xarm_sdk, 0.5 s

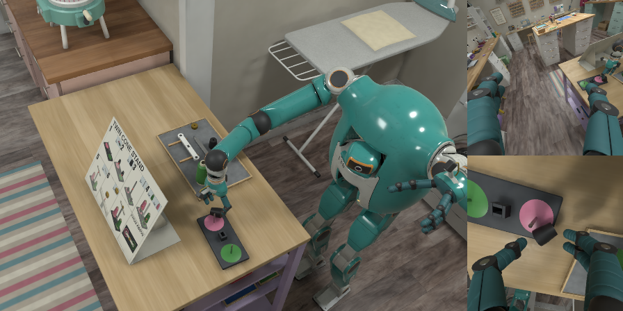R 570 -203 874, -2 6 -100, 16 -98 -6, 57, tips 0 -38 145, 12 36 147, -12 37 147. L 355 298 1313, 90 -24 -38, -35 -89 -28, 126, tips 0 75 145, 12 -74 147, -12 -74 147. Base. Camera 1137 537 2207, -43 -51 -75, -81 58 7
right.set_servo_cartesian([569.6, -203.1, 873.7, -176.3, 0.4, 9.4])
right.set_gripper_position(387)
right.move_thumb(0.0, -37.8, 145.2)
right.move_index(11.5, 36.4, 146.7)
right.move_middle(-11.5, 36.9, 146.6)
left.set_servo_cartesian([355.1, 297.9, 1313.3, -143.2, -62.0, -55.1])
left.set_gripper_position(850)
left.move_thumb(0.0, 75.1, 145.4)
left.move_index(11.5, -74.1, 146.5)
left.move_middle(-11.5, -74.1, 146.5)
base.move(0.0, 0.0, 0.0)

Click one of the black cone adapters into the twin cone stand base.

right.set_servo_cartesian([568.9, -202.5, 872.3, -174.1, 0.0, 30.3])
right.set_gripper_position(374)
right.move_thumb(0.0, -36.8, 145.2)
right.move_index(11.5, 36.0, 146.7)
right.move_middle(-11.5, 35.9, 146.6)
left.set_servo_cartesian([355.2, 297.7, 1313.7, -143.1, -62.0, -55.2])
base.move(0.0, 0.1, 0.0)
